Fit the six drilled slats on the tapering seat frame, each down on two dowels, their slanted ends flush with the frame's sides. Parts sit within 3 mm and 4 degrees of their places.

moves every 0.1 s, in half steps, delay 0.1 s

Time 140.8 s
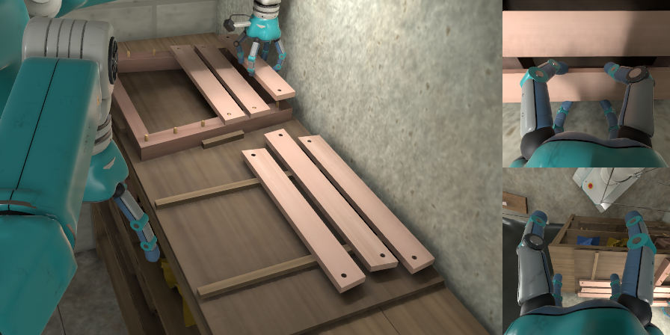C537 R466612360500600500529500596126t500427623i572500623m500572623r428500623e462572289 L521654554500600501406500534070t500542623i542500623m500459623r459500623e468584508

L499512502502500501500
L499518502i467501490r533501489
L499518502i467501490r533501489
L499518502i467501490r533501489
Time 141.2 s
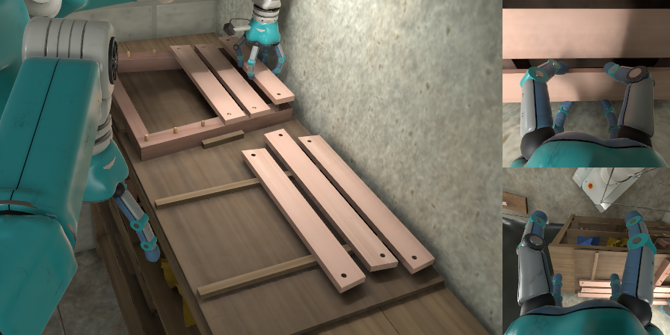C537 R467612360500600500529500596126t500427623i572500623m500572623r428500623e462572289 L521658555499600501406499534070t500542623i542500623m500459623r459500623e470588506

L498518499i468501490r533501489
L500512500i468501490r533501489
Li468501490r533501489
Li467501490r533501489
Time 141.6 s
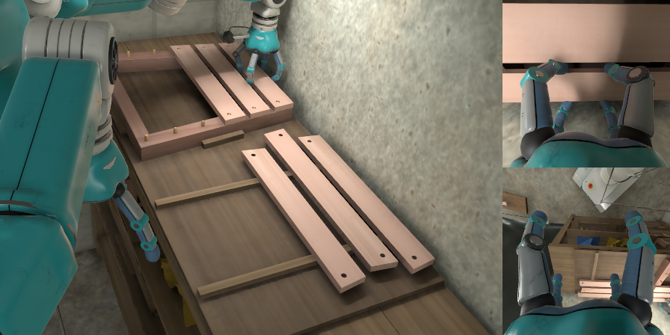C537 R466612360501600500529500596126t500427623i572500623m500572623r428500623e462572289 L521662555499600501406499534070t500542623i542500623m500459623r459500623e472592504

Li467501490r533501489
Lt500479494i470501491m500530491r530501491
Lt500490499i486501498m500514498r514501498
Lt500501500i501500500m500500501r500500501
L500496500t500502500i502500500m500498500r498500500
L500494500t500502500i502500500m500497500r497500500
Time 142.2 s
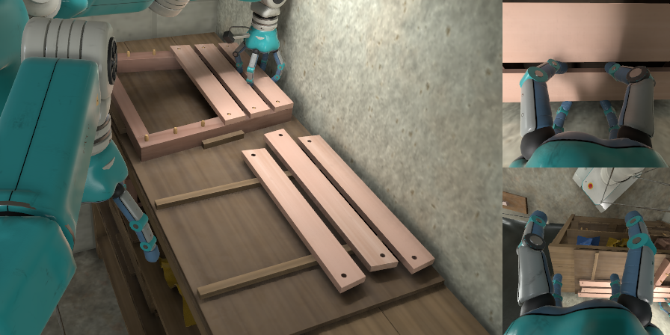C537 R466612360501600500529500596126t500427623i572500623m500572623r428500623e462572289 L521661555499600502406499534074t500544623i544500623m500457623r457500623e472592504

L498480499t500503500i503500500m500497500r497500500
L499460497t500506500i507500500m500493500r493500500
L502448479i507500500e471430526
L506448456t500503500i504500500m500496500r496500500
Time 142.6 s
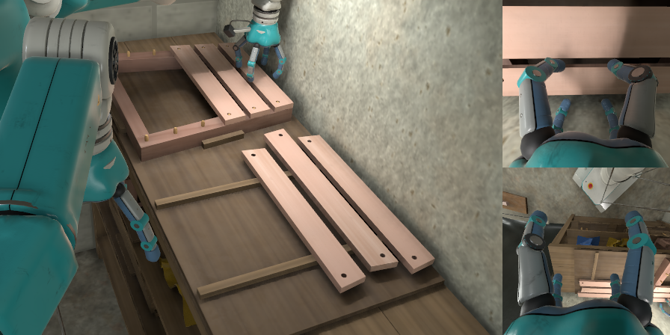C537 R466612360500600500529500596126t500427623i572500623m500572623r428500623e462572289 L522655553499600502406499534085t500550623i549500623m500451623r451500623e468583508

L504456436i501500500
L513472408
L516488386
L518496375498500499500
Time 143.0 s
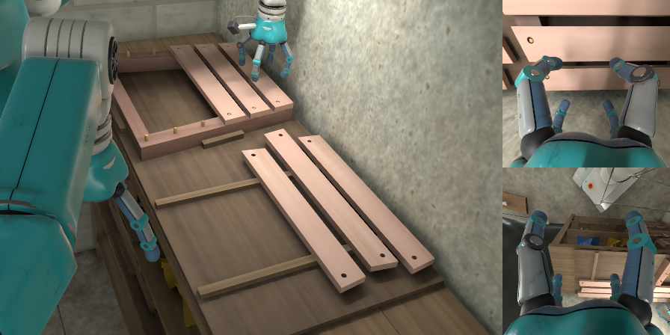C537 R466612360500600500529500596126t500427623i572500623m500572623r428500623e462572289 L525649534499600502406499534087t500550623i551500623m500450623r450500623e461569512

L518498375
L517498377
L517498377
L517498377
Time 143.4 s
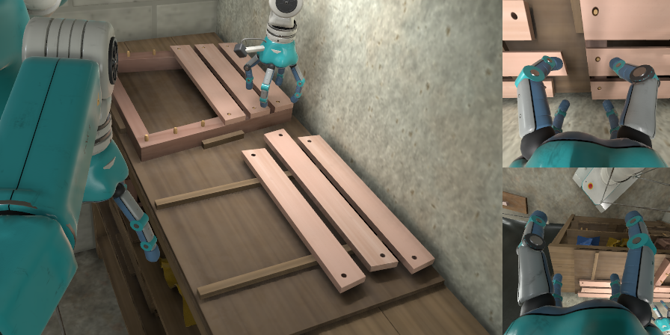C537 R466612360500600500529500596126t500427623i572500623m500572623r428500623e462572289 L528649506500600501406499534087t500550623i551500623m500450623r450500623e462567511

L518498375498500499500
L517498377e542512477
L517496377
L520496376
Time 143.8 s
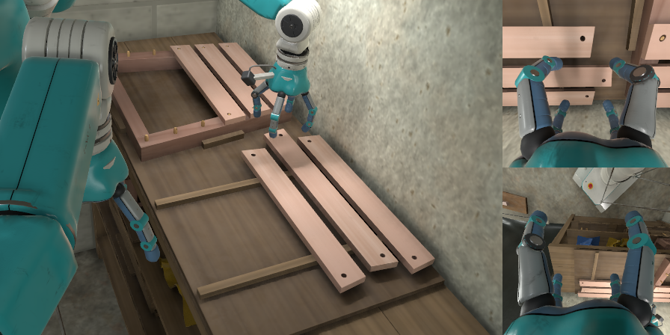C537 R466612360500600500529500596126t500427623i572500623m500572623r428500623e462572289 L532649479500600500406500534087t500550623i551500623m500450623r450500623e470570506

L517498377500500500500
L517498377
L518502382
L515516397
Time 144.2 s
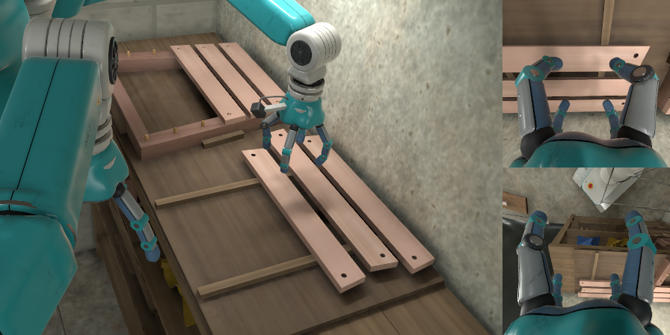C537 R466612360501600500529500596126t500427623i572500623m500572623r428500623e462572289 L536650452500600500406500534087t500550623i551500623m500450623r450500623e482577496

L511528418501500498500
L506534451e528520466
L502532479
L499516494
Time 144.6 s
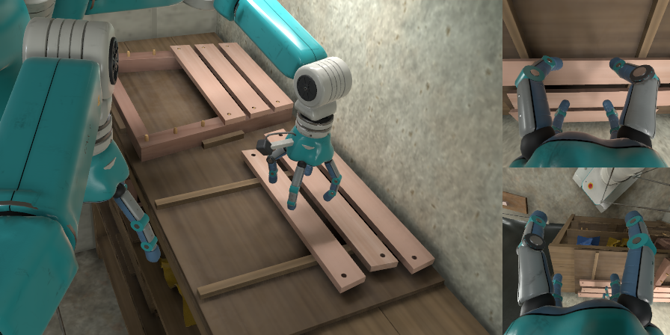C537 R467612360501600500529500596126t500427623i572500623m500572623r428500623e462571289 L538657440500600500406500534087t500550623i551500623m500450623r450500623e489582488

L497502501
hold
hold
hold
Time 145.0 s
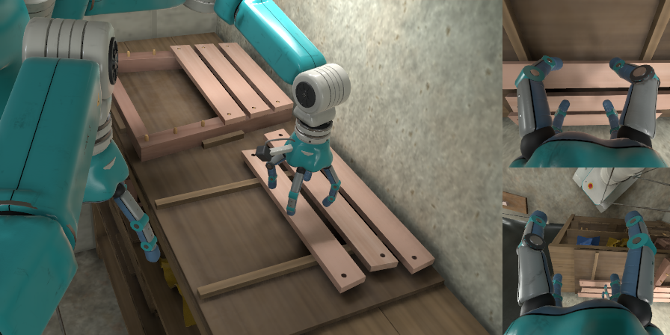C537 R466612360500600500529500596126t500427623i572500623m500572623r428500623e462572289 L538658440500600500406500534087t500550623i551500623m500450623r450500623e489582488

hold
hold
L498496503
hold
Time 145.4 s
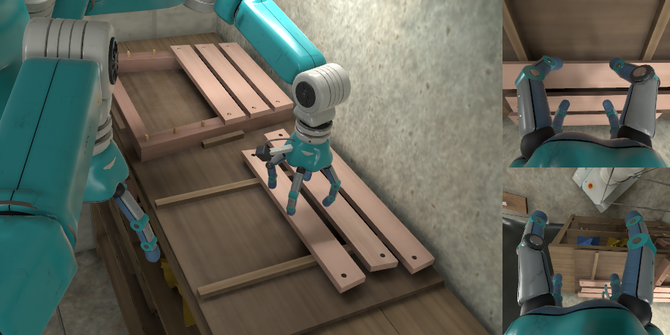C537 R467612360500600500529500596126t500427623i572500623m500572623r428500623e462572289 L538658440500600500406500534087t500550623i551500623m500450623r450500623e489582489

hold
L499516497
L499536497
L498540499
